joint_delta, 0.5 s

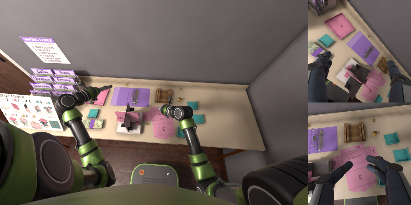R joints -18 -8 109 31 -63 93, 513 -54 217, 53 -3 -85, -2 -100 2, 32, tips 0 -25 146, 12 24 147, -12 24 147. L joints 34 -4 121 58 -82 96, 518 357 340, 55 1 -83, 55 -76 35, 126, tips 0 75 145, 12 -74 147, -12 -74 147. Torso joints 797. Base. Camera 99 6 1006, 50 4 -87, 7 -100 0

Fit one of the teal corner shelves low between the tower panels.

R749562391615324307503t500499500i500501500m500501500 L500500501500500500500 B500500500
